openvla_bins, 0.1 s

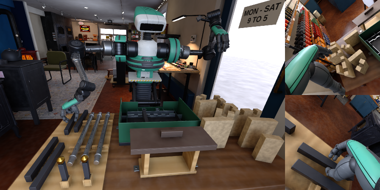R -403 139 741, -5 92 38, -98 2 -18, 26, tips 15 26 124, 24 67 125, 6 68 125, -10 40 66, -21 39 59. L 429 -274 786, -4 92 38, -12 -38 92, 96, tips 15 12 123, 21 -106 124, 4 -106 125, -13 -107 122, -28 -104 102. Base. Camera 455, 4 -92 -38

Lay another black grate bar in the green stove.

129 129 129 128 128 128 51 128 123 129 128 128 128 128 128 129 127 128 130 128 127 130 128 128 128 128 128 128 255 128 128 128 128 128 128 128 128 128 128 128 128 128 128 128 128 128 128
